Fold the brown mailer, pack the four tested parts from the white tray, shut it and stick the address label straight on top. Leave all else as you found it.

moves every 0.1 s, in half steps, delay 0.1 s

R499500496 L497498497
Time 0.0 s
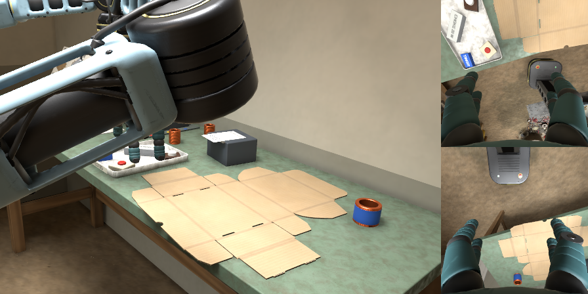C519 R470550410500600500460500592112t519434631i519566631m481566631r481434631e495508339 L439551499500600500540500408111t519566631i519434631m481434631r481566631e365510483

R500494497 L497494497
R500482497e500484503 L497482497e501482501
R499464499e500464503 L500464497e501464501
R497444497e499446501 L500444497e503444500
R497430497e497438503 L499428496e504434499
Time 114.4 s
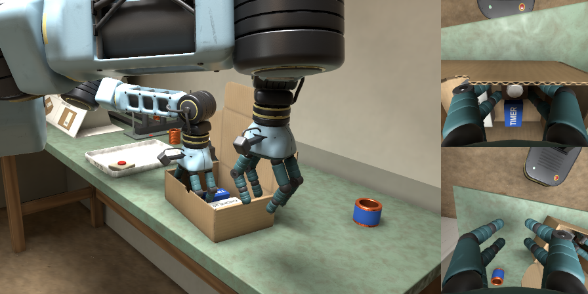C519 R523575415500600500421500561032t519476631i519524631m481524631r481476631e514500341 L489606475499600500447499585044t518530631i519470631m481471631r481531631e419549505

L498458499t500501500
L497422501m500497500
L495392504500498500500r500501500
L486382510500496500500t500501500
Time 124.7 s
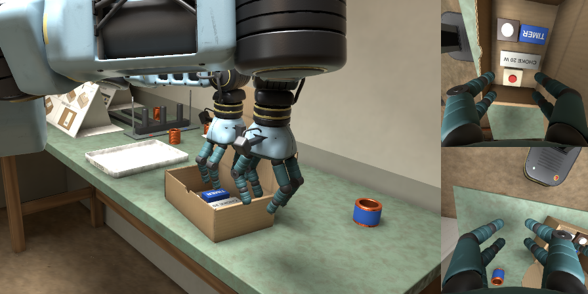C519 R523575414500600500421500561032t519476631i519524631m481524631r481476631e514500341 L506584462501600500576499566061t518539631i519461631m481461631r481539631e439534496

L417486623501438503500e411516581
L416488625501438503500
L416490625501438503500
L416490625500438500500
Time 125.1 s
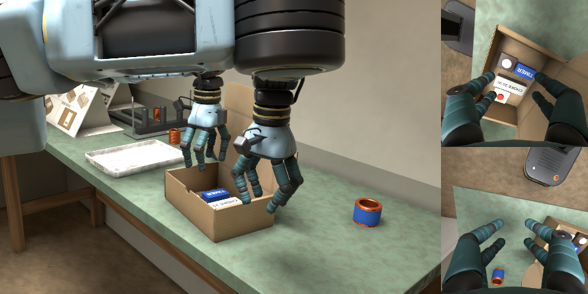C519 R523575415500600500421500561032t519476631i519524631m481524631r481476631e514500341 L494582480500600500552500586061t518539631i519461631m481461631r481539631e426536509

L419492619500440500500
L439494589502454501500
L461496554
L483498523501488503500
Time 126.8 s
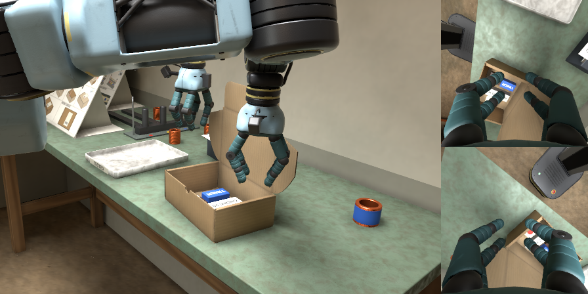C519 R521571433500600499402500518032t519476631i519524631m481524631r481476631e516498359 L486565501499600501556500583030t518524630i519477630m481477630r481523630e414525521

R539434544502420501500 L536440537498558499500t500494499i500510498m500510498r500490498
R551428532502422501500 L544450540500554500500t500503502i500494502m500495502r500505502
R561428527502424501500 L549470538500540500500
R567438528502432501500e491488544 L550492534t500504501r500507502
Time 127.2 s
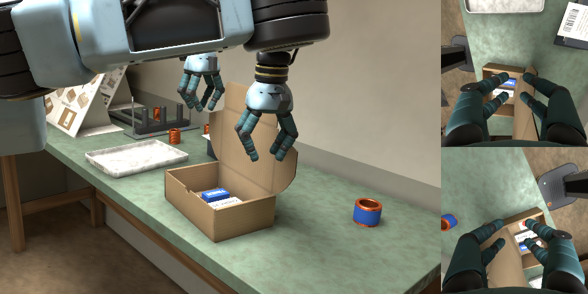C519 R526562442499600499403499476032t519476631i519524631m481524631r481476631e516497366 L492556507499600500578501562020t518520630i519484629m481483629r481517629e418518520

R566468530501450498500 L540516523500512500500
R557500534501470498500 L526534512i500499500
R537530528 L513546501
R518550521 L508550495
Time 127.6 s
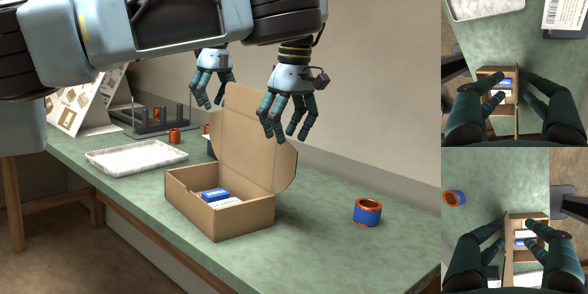C519 R536555446498600500414498449032t519476631i519524631m481524631r481476631e514496373 L498556511499600499584501554032t518524631i519476631m481476631r481524631e424517517

R503560514 L503552492
R496562507 L501548491
R495548504 L500536493
hold
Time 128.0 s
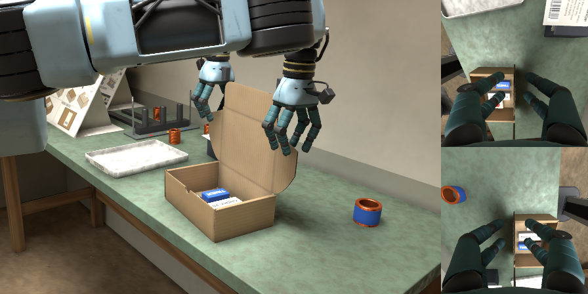C519 R538563449499600499415499447032t519476631i519524631m481524631r481476631e514500377 L500564511499600500585501553031t518524631i519476631m481476631r481524631e424520516

L499508497
hold
hold
hold
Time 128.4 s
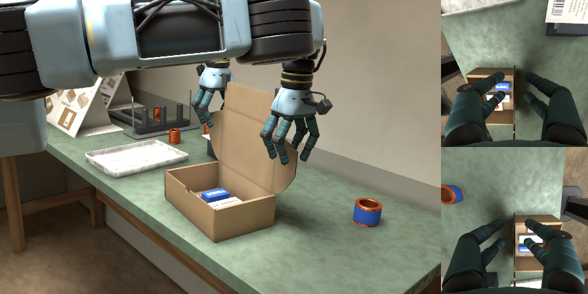C519 R538567450499600500415499447032t519476631i519524631m481524631r481476631e515502377 L500567510499600500585501553031t518524631i519476631m481476631r481524631e424521516

hold
hold
L499498497
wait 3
Rt500506500i500494500m500495500r500505500 Lt500495500i500505500m500505500r500495500
hold
Rt500506500i500494500m500495500r500505500 Li500505500m500505500
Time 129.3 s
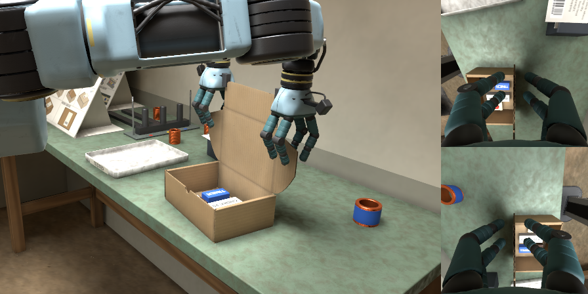C519 R538567450499600500415499447027t519479631i519522631m481522631r481478631e515502377 L500567510499600500585501553027t518522631i519478631m481478631r481522631e424521516

Rt500506500i500494500m500495500r500505500 Lt500495500i500505500m500505500r500495500
Rt500506500i500494500m500495500r500505500 Lt500495500i500505500m500505500r500495500
Rt500506500i500494500m500495500r500505500 Lt500495500i500505500m500505500r500495500
Rt500506500i500494500m500495500r500505500 Lt500495500i500505500m500505500r500495500
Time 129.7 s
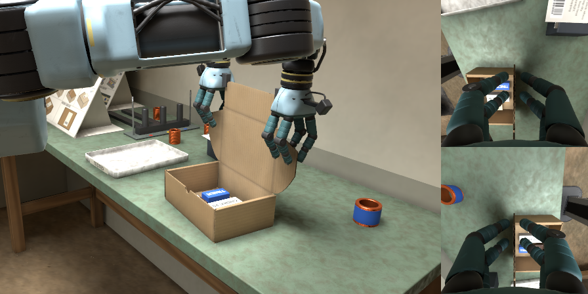C519 R538567450499600500415499447013t519486631i519515631m481516631r481483631e515502377 L500567510499600500585501553015t518516631i519484631m481484631r481516631e424521516

Rt500506500i500494500m500495500r500505500 Lt500495500i500505500m500505500r500495500
Rt500506500i500494500m500495500r500505500 Lt500495500i500505500m500505500r500495500
Rt500505500i500494500m500495500r500505500 Lt500495500i500505500m500505500r500495500
Rt500501500i500499500m500495500r500505500 Lt500495500i500505500m500505500r500495500
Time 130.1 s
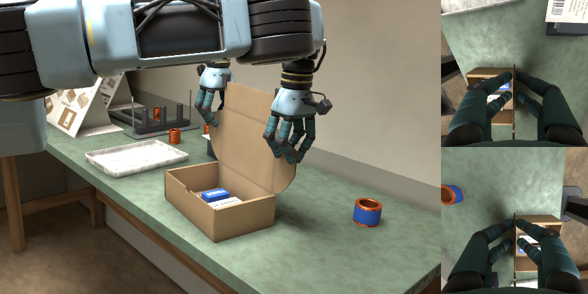C519 R538567450499600500415499447001t519492632i519509632m481511631r481489631e515502377 L500567510499600500585501553004t518510631i519490631m481489631r481511631e424521516

Ri500499499m500495500r500505500 Lt500495500i500505500m500505500r500495500
Rt500504498i500495498m500499499r500502499 Lt500499500i500501500m500501500r500497500
Rt500510496i500487495m500491496r500509496 Lt500495497i500509496m500509496r500492496
Rt500515493i500479490m500483491r500517491 Lt500489494i500518490m500517491r500484491
Rt500517491i500475486m500478488r500521488 L497500498t500486492i500523487m500523487r500479488
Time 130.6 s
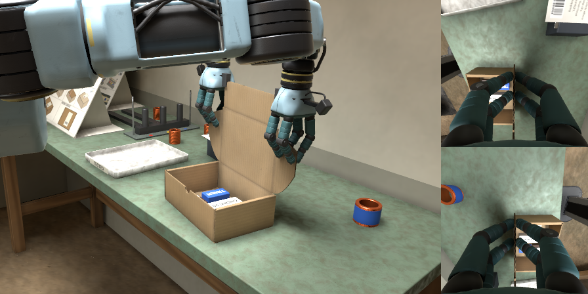C519 R538567450499600500415499447000t519494631i519508632m481508631r481493631e515502377 L500567510499600500585501553000t518507631i519492631m481492631r481507631e424521516

R497498498500502500500m500479488 L497498498501496498500
R492498495500520500500 L493498493501478498500m500521488r500481489
R485498493500542500500e499490497 L489498488500458500500
R479498492500558500500 L484498485500442500500
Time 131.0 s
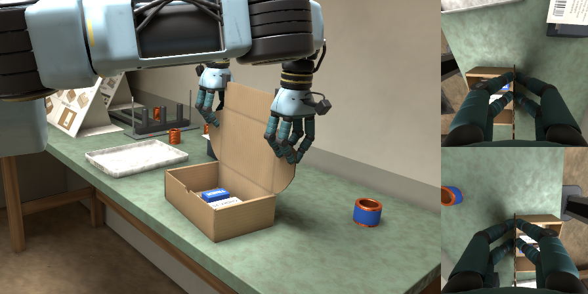C519 R537567450499600500413499451000t519494631i519507632m481507631r481494631e515502377 L500567510500600500582500557000t518506630i519493631m481493631r481506630e424521516

R477498492500568500500 L481498481500434500500
R474498493501572498500 L482498479501430498500
R473498495501572498500 L484498476501428498500
R472498496502574497500 L486498474502426497500
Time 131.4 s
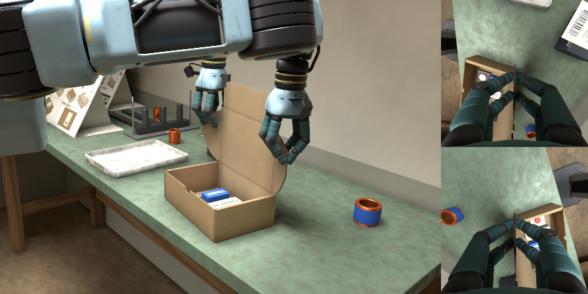C519 R534567449499600500402499482000t519494631i519507632m481507631r481494630e515500375 L497567508500600500559500581000t518507630i519493631m481493631r481506630e422522517

R469498497504574498500e500488493 L485498471502426497500
R469500497505574496500 L486500470502428494500
R469500500505572496500 L488500471502428494500
R470500502506572494500 L490500470500428493500
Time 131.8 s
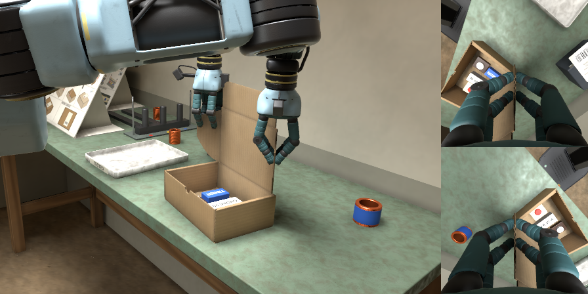C519 R530567448501600501402501520000t519494631i519507632m481507631r481494630e515499373 L495567504501600502524498597000t518507630i519493631m481493631r481506630e420524518

R471500505508572495500 L492502469500428493500
R471502505510572495500 L492502469499428490500
R469504504511572493500e498486496 L493504467501428487500
R466508502517568487500 L488508464504432479500
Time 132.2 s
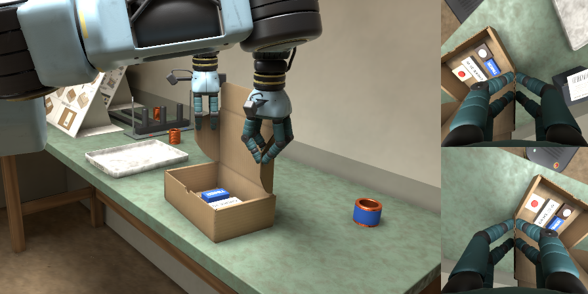C519 R526568449505600503416502554000t519494631i519507632m481507631r481494630e515497372 L494568500505600503487497599000t518507630i519493631m481493631r481507631e419526518

R461512499523566482500 L484512462507436471500
R458516495529562476500 L478518460509440463500
R456522491533556471500 L474522460511444457500
R454530487537546464500 L468530461515456450500
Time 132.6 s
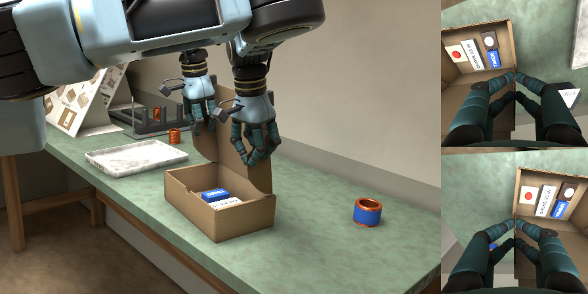C519 R521569449517598511439502579000t519494631i519507631m481507631r481494630e515494370 L492569495517598511454498589000t518507630i519493631m481493631r481507631e415529519

R452538482541534457500 L465538461521466445500
R453546477544520450500 L460548465528480442500
R456548477542510449500e502522515 L463550469530490441500e428562494
R467536484534504462500e503522518 L472540477523496456500e440558490
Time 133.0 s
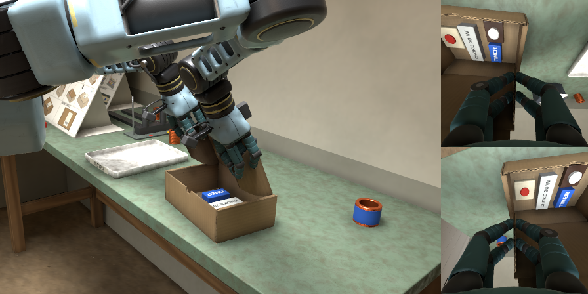C519 R515575447542587524454498589000t519494631i519507631m481508631r481494630e515494368 L487575491540588527439503579000t518507630i519494631m481493631r481506630e406534521

R479522492521502478500 L484524485
L491510492506500487500
hold
R496498500
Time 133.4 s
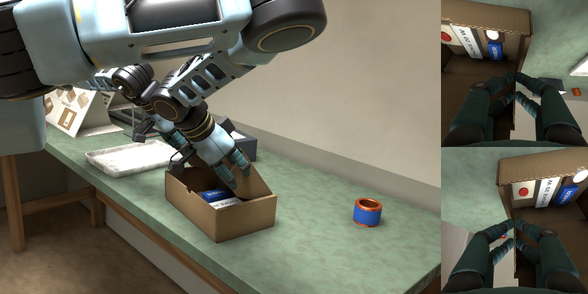C519 R512579446553578533454493589000t519494631i519507631m481507631r481494630e515496370 L485578489552578534439507579000t518507630i519494631m481493631r481506630e399541520

hold
Rt500512494i500482490m500484491r500515492
Rt500504499i500494498m500494498r500505498
Rt500499500i500501500m500501500r500499500
Rt500497500i500503500m500504500r500497500
Rt500495500i500505500m500505500r500496500
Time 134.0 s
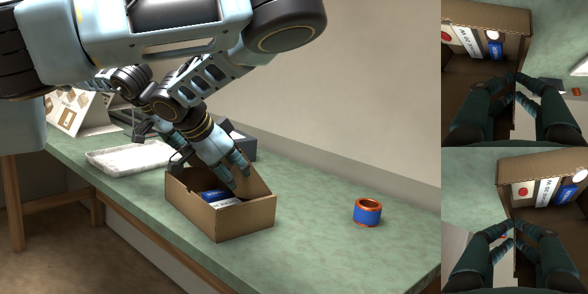C519 R512579446553578533454493589000t519493632i519508632m481508631r481492631e515496370 L485578489553578534439507579000t518507630i519494631m481493631r481506630e398541520

Rt500485499i500514499m500515500r500486499
Rt500485498i500512499m500511500r500486499
Rt500487498i500508499r500491500
Rt500496499i500503500r500497500
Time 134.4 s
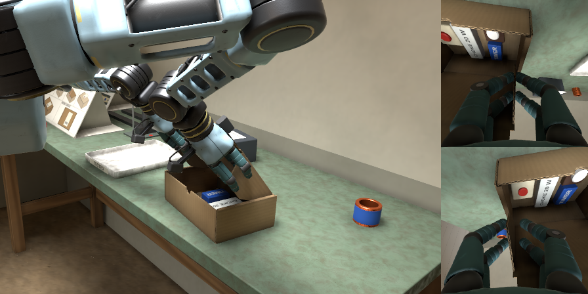C519 R512579446553578533454493589023t519479631i519518631m481519631r481481631e515496371 L485579489553578534440507579000t518507630i519494631m481493631r481506630e398541520

Rt500502500
Rt500504501
hold
Rt500502501
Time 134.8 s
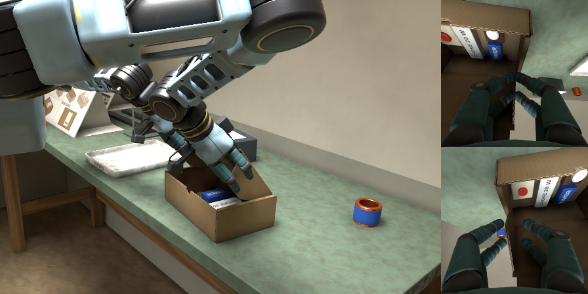C519 R512579446553578533454493589028t519477630i519521631m481521631r481478631e515496371 L485579489553578534440506580000t518507630i519494631m481493631r481506630e398541520

Rt500501500
R498496496 L499500497
R491488492
R479474484
R463456472498498499500
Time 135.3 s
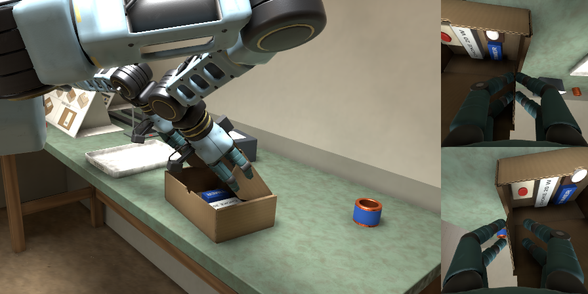C519 R511578445553578533454493589026t519479631i519521631m481521631r481478631e515496370 L485579489553578534440506579000t518507630i519494631m481493631r481506630e398541520

R451440464497494498500
R444438465486480491500
R440442471476464485500
R442450480466452479500e477440518
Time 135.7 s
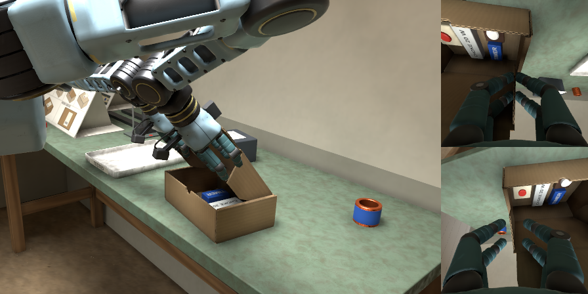C519 R504570441553578534450497586026t519479631i519521631m481521631r481478631e514492367 L485579489553578534440506579000t518507630i519494631m481493631r481506630e398541520

R445454486462446474500
R451458495461444473500
R457460504462444471500
R464462512462444471500
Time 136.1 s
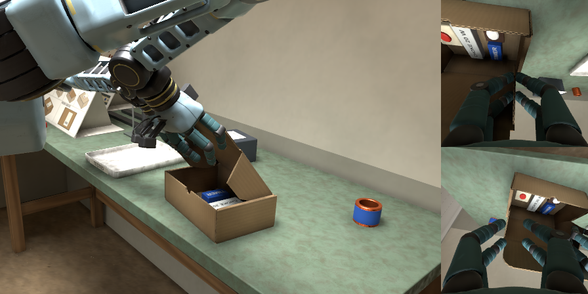C519 R496563439554577534429519568026t519479631i519521631m481521631r481478631e511483370 L485579489553578534440506579000t518507630i519494631m481493631r481506630e399542520

R469462518461446468500
R472462522461446468500
R475462524461446468500
R474462526463446469500
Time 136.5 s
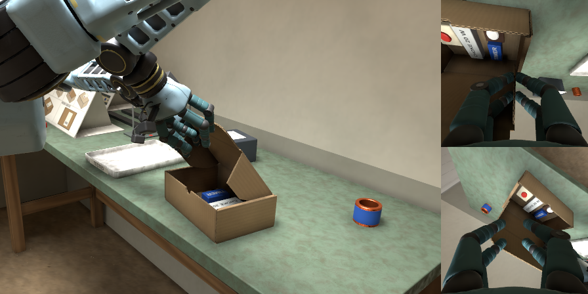C519 R492557442556575534419543539026t519479631i519521631m481521631r481478631e506476376 L485579489553578534440506579000t518507630i519494631m481493631r481506630e399542520

R474462526463446469500
R474464531464446468500e459460531
R475466539463446465500
R477472554465448461500
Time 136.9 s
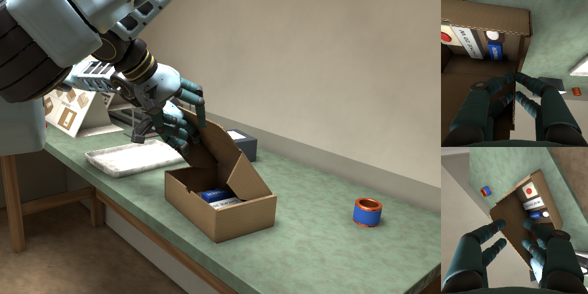C519 R488551447558573536421561506026t519479631i519521631m481521631r481478631e501470380 L485579489553578534440506579000t518507630i519494631m481493631r481506630e399542520

R479476567468452461500
R484484577471456460500
R490494576476462463500
R503512563484472473500
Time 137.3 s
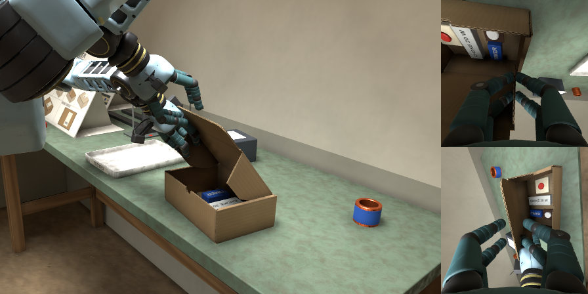C519 R486548457563567539437574476026t519479631i519521631m481521631r481478631e493466389 L485579489553578534440506579000t518507630i519494631m481493631r481506630e399542520

R514524545
R517526522 Lt500487494
hold
hold
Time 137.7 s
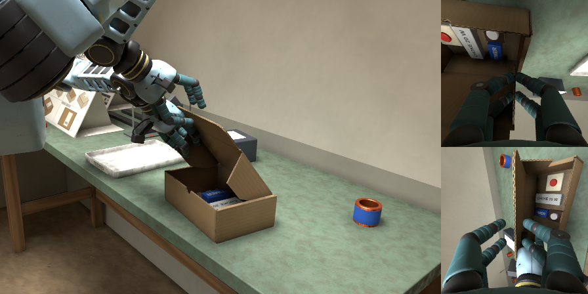C519 R487551465565563541446577466026t519479631i519521631m481521631r481478631e490468396 L485579489553578534440506580000t518507630i519494631m481493631r481506630e399542520

R501502498
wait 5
R500498496
hold
hold
hold
Rt500505500i500495500m500496500r500504500 Lt500490496i500516492m500516492r500485493
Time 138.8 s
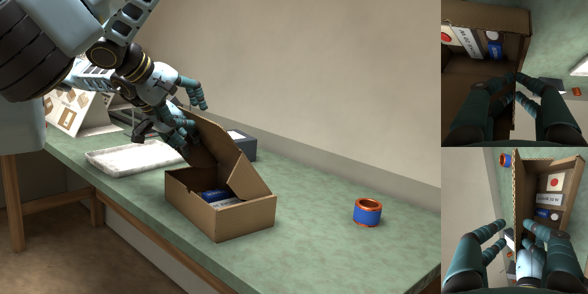C519 R488551465565563542446578467026t519479631i519521631m481521631r481478631e490468396 L485579489553578534440506580000t518507630i519494631m481493631r481506630e399542520

Lt500497499i500506498m500506498r500495498
R499500497t500505500i500494500m500496500r500504500 Lt500501500i500499500m500499500r500501500
Rt500505500i500494500m500496500r500504500 Lt500503500i500497500m500497500r500503500
Rt500505500i500495500m500496500r500504500 Lt500505500i500495500m500495500r500505500
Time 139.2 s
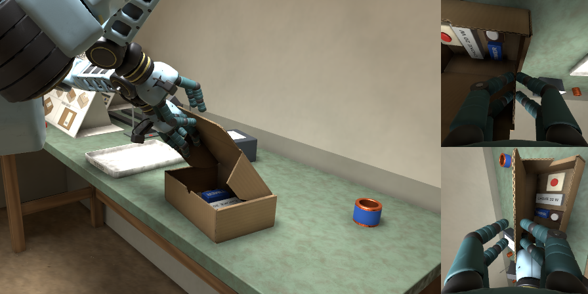C519 R488551465565563542446578467016t519484631i519516631m481517631r481482631e490468396 L485578489553578534440506580000t518509631i519492631m481491631r481508631e399542520

Rt500505500i500494500m500496500r500504500 Lt500516500i500483500m500484500r500517500
Rt500499500i500494500m500496501r500504501 Lt500517499i500485500r500515500
Ri500494500m500496501r500504501 Lt500516499m500489500r500511500
Ri500494500m500495500r500504500 Lt500504500m500496500
